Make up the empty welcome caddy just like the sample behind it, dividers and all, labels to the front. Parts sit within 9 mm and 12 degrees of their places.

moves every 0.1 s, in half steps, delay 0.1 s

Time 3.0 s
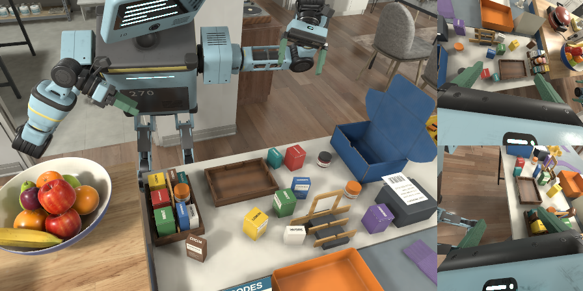C541 R437634446582558500527462411110e346664440 L561601452480568429403476504110e584629531

hold
L506500492500498497500
L515500481502498491500
L524504470505494484500
L529506464506490477500
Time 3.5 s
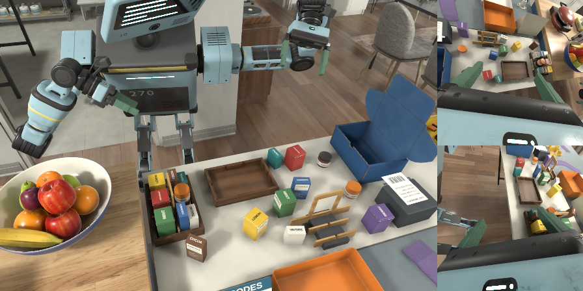C541 R437634446582558500527462411110e346664440 L563601449484569430402481502110e584628530

L532508464507488472500
L532512464508488468500
L533518465509486466500
L532524467506486467500
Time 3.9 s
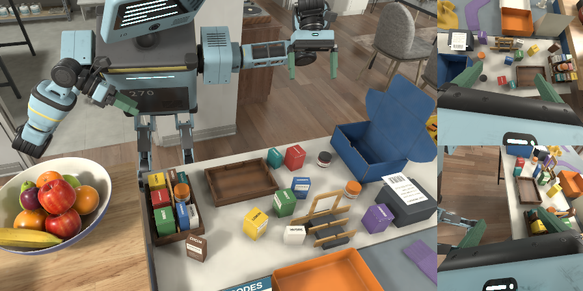C541 R437634446582558500527462411110e346664440 L571605440510575434401506492110e584619526

L528530471506486467500
L526534477506486467500
L522538482508488468500
L517540488507488469500
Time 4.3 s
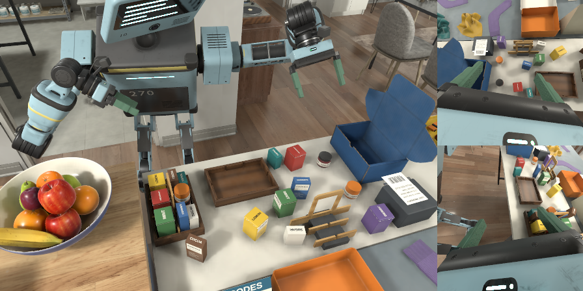C541 R437634446582558500527462411110e346664440 L577612435535572441407532483110e584618524

L511540493504490475500
L505536497501494483500
L503524500500496490500
hold
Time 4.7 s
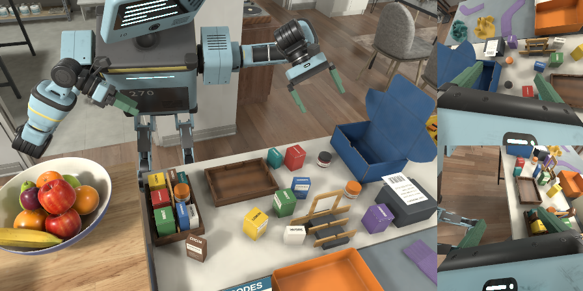C541 R437634446582558500527462411110e346664440 L579620434549567444413545479110e584620524

hold
L500500500
L500500500 B500502498
B500506494
B500511489
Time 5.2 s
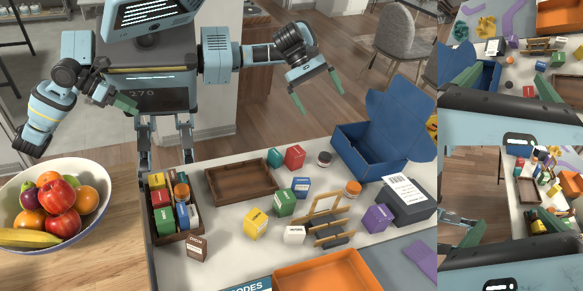C541 R437634446582558500527462411110e346664441 L579620433549567444413545479110e585620523

B499516483
B499521477
B499526473
B500530469
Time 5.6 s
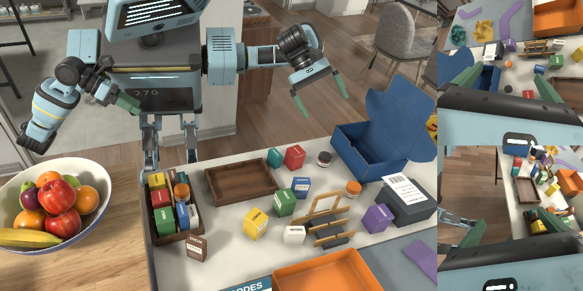C541 R440634448581558495521462410110e349664448 L580619426545567441412545484110e593620514

B500532466
B500534464
B499535463
B499535463
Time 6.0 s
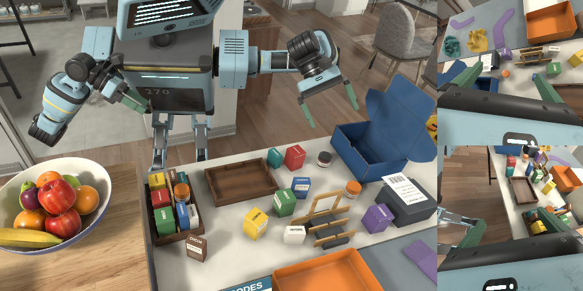C541 R445634449581558488513462408110e353664457 L582620415540567438411545492110e601620503

B500535463
B500533465
B500531467
B499528470
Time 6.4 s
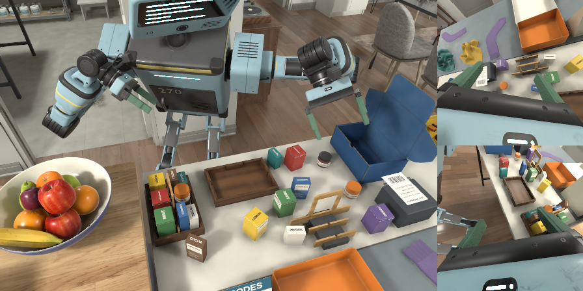C541 R450634450579558479502462407110e360664468 L583620400532567433411545503110e612620486

B499524474
B499519480
B500514485
B500509490
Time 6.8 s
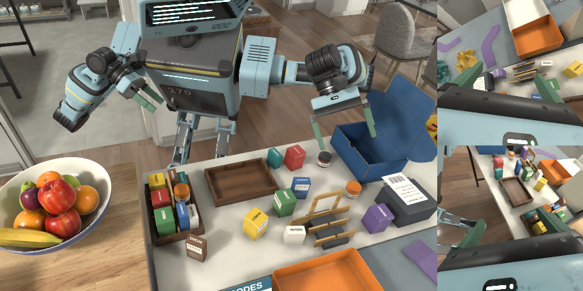C541 R455634450576558472494462407110e367664477 L583620390526567431411545510110e619620471

hold
hold
hold
hold
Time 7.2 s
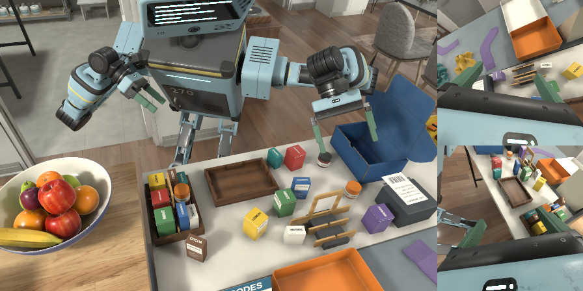C541 R455634450576558471493462408110e367664477 L582620388525567431411545511110e619620470

hold
L515502484503502500500
L529504470508508499497
L538510462517516498500
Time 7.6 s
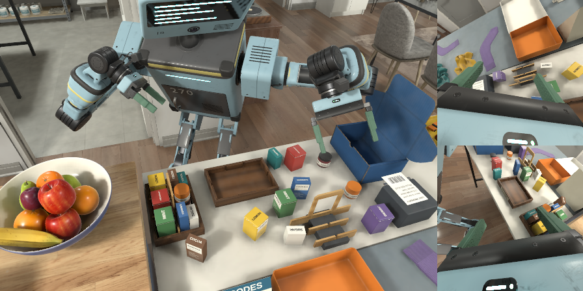C541 R455634450576558471493462408110e367664477 L584620386525568431412545513108e619620470

L540514460522522497484
L540522460524526499500
L537528463526528500483
L535534466524528502500
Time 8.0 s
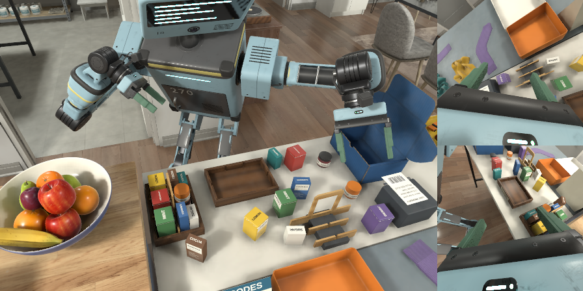C541 R455634450576558471493462408110e367664477 L592623378516578439416542533091e619618469

L532540467522528502484
L528546471522530502500
L524550476520532503483
L519554479519532505500
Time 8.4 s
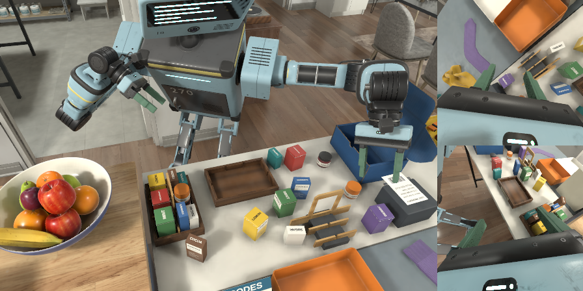C541 R455634450576558471493462408110e367664477 L600633370500589455427531561054e616613464

L515558484519532505485
L512560489518532507500
L509562492517532508500
L505562494514532508500
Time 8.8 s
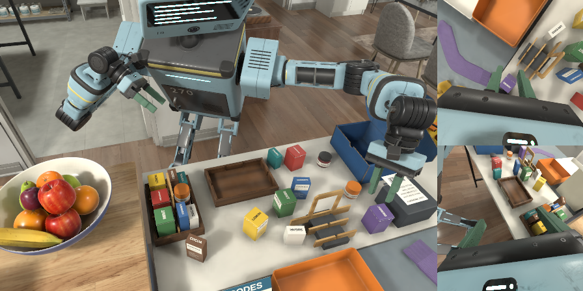C541 R455634450576558471493462408110e367664477 L603646367486594470443517581032e612611458

L504562495512534510500
L501564498513534513500
L500564500511530512500
L500558500508522509500
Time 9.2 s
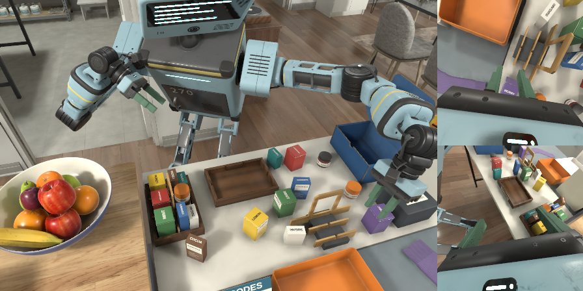C541 R455634450576558471493462408110e367664477 L603659366473595484462505592032e608612452

L500548503503512505500e494524482
L500528503500506503500
hold
hold
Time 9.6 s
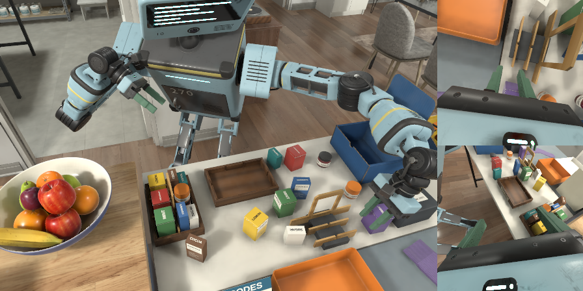C541 R455634450576558471493462408110e367664477 L604669367467594490473500596032e606616448

L498500499
L498502499
L493512502
L488526506
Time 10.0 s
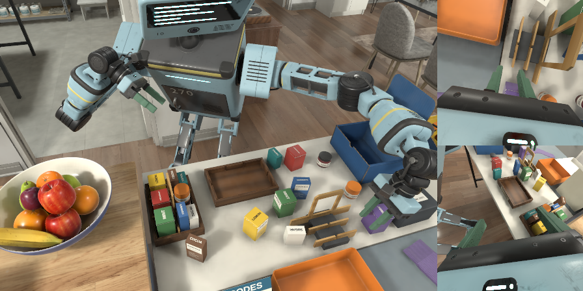C541 R455634450576558471493462408110e367664477 L603669366467594490473500596032e606616447

L482542506501498498500
L478554505
L480552499
L484542498
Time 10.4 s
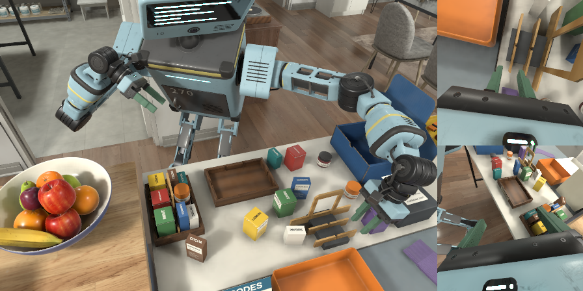C541 R455634450576558471493462408110e367664477 L599678368468594491472500596032e607618449

L487530497
L491522498
L497510498
L500504500
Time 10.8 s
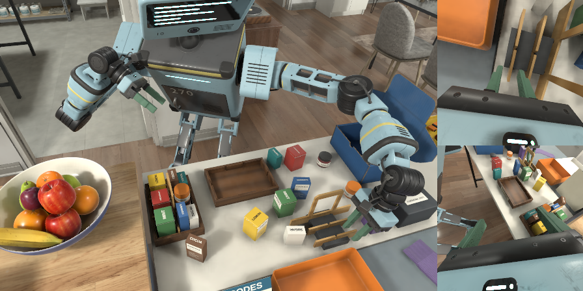C541 R455634450576558471493462408110e367664477 L596685367468594491472500596032e607620448

hold
L502500501500500500468
hold
hold
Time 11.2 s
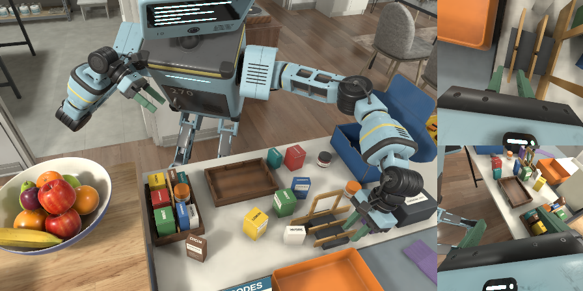C541 R455634450576558471493462408110e367664477 L597686367468594491472500596015e607620448

hold
hold
hold
L500478500
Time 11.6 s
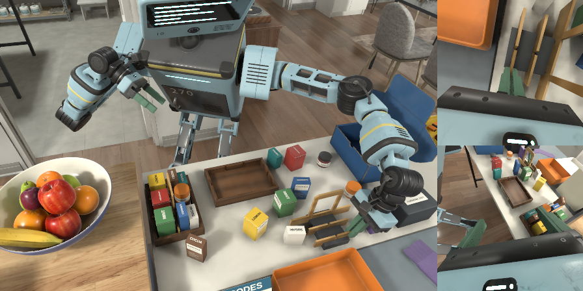C541 R455634450576558471493462408110e367664477 L597686367468594491472500596004e607620448

L497452500500502500500
L489426501500510500500
L478412503501520498500
L463420501501530498500
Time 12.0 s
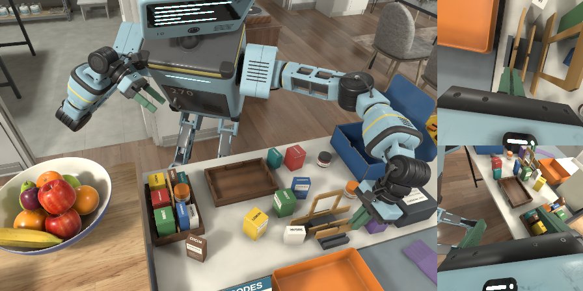C541 R455634450576558471493462408110e367664477 L594671367467594493480500598004e606615448

L449440500501536498500e478480480
L436460500500538497500
L429474502501538496500
L423484503501538496500
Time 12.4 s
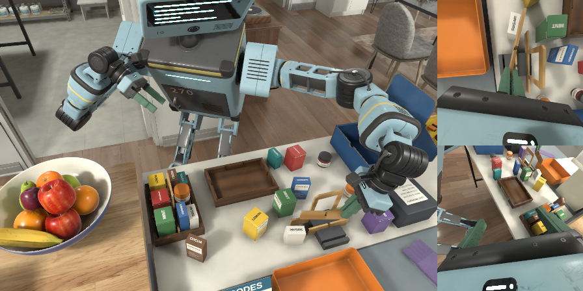C541 R455634450576558471493462408110e367664477 L583661368468595501505500600004e603612445

L421494503500538497500
L423500507500536500500
L426500513500536500500
L427500521500538497500
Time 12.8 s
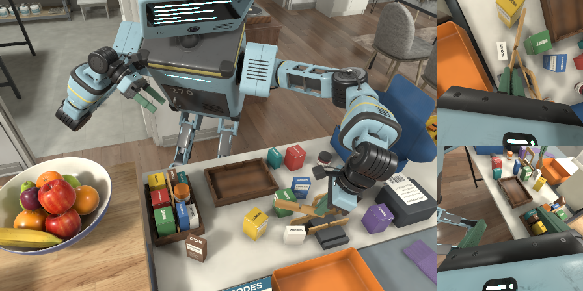C541 R455634450576558471493462408110e367664477 L564660369472595511536500593004e595608439

L428500529500538497500
L435498540498538499500e498500499
L441500548498538499500
L449502557498538499500
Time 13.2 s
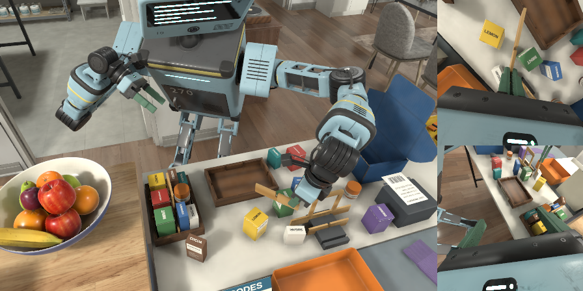C541 R455634450576558471493462408110e367664477 L549660378479596517562500578004e594607438

L453500562498538499500
L461500568498538499500
L465502569498538499500
L469506570498538499500
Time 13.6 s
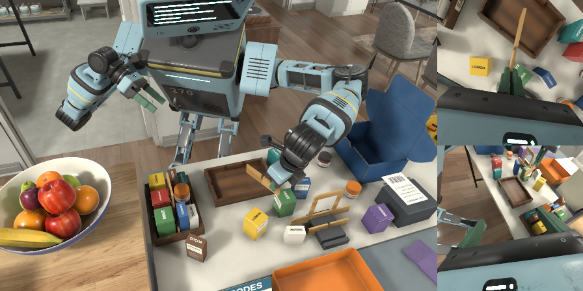C541 R455634450576558471493462408110e367664477 L541660391485597520580500560004e596605440

L469512570498536499500
L469528567498536499500
L471544562500534500500
L482550542500522500500
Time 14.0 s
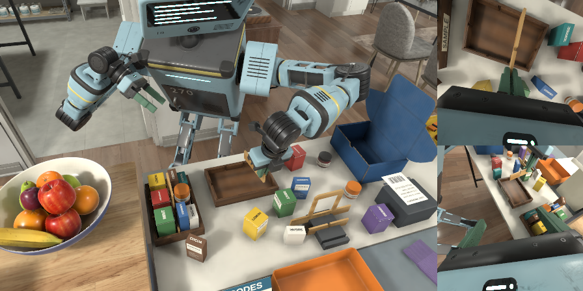C541 R455634450576558471493462408110e367664477 L534665406492597522594500535004e599605443

L491546521500510500500e504522495
L497526507e501514496
L499508502
hold
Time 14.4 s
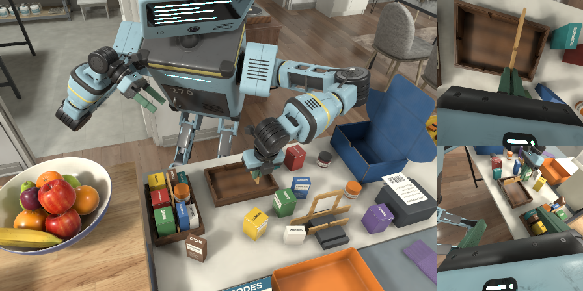C541 R455634450576558471493462408110e367664477 L532672411493597522596500527004e599608442

hold
L501504498
L501510498
L503512500
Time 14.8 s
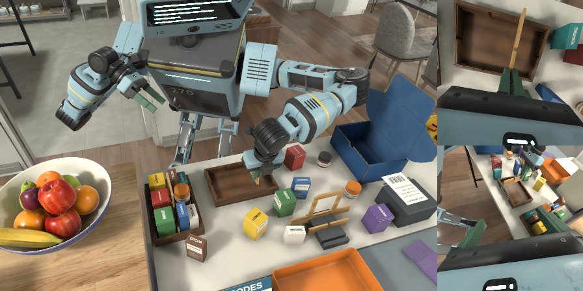C541 R455634450576558471493462408110e367664477 L532673410494597522596500528004e599609442

L503510500
L500510500
L500510500
L500512500
